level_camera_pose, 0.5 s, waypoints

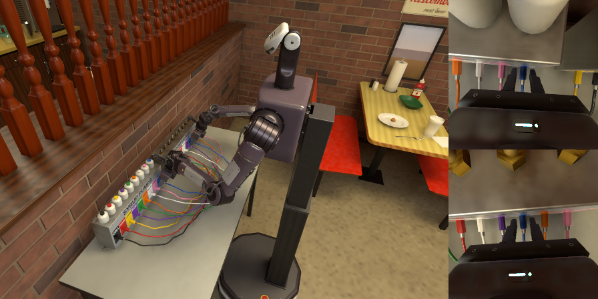R -153 1036 1465, -40 91 13, 31 0 95, 27. L -279 1034 1087, -41 90 14, 31 0 95, 27. Base. Camera 1878, 3 60 80, 100 -5 0
R462759616460591513531500595027 L430758522459590514531500595027 B500500500

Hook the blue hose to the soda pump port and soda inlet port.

R463750616459590513531500595067 L433750521459590513531500595067
